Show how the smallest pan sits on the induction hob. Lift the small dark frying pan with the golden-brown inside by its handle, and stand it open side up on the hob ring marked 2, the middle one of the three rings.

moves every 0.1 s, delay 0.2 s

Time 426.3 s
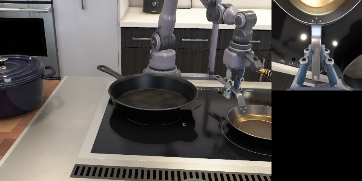C524 R577605484498600507405500469018

R500501500500500500518
hold
hold
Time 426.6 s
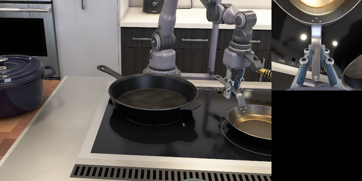C524 R577605484498600507405500469018

hold
hold
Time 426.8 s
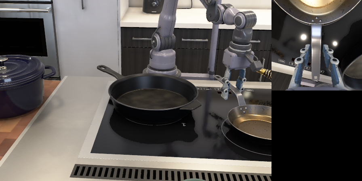C524 R577605484498600507405500469036

hold
R500493500500500500532
R499485501500500500540
R499475503500500500540
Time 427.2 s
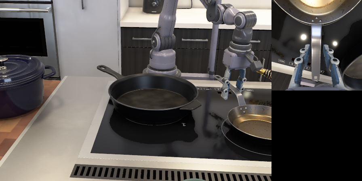C524 R577605484498600507405500469036

R498468506500500500540
R497465509500500500540
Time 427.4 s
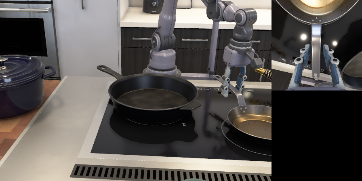C524 R577602484498600507405500469036

R496467511500500500540
R497473511500500500531
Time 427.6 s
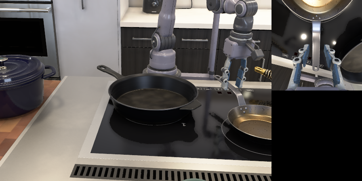C524 R577595485498600507405500469051

R498480509
R498489505
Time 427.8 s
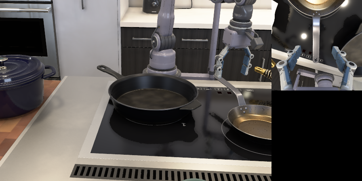C524 R576588487498600507405500469091

R499497502
hold
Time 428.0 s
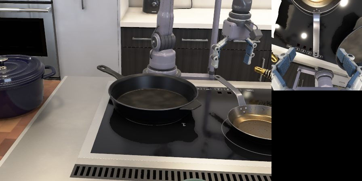C524 R575583489498600507405500469106

hold
hold
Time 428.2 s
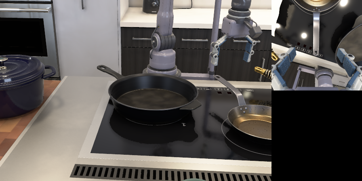C524 R575582490498600507405500469106

hold
hold
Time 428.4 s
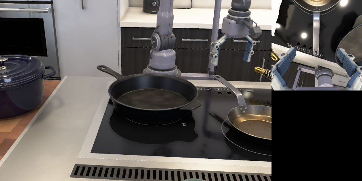C524 R575582490498600507405500469106

hold
hold
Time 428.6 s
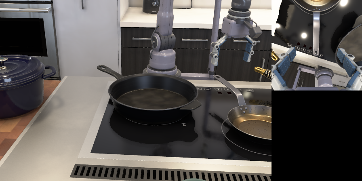C524 R575582490498600507405500469106

hold
hold
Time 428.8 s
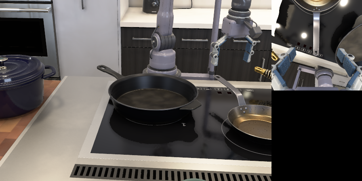C524 R575582490498600507405500469106

done
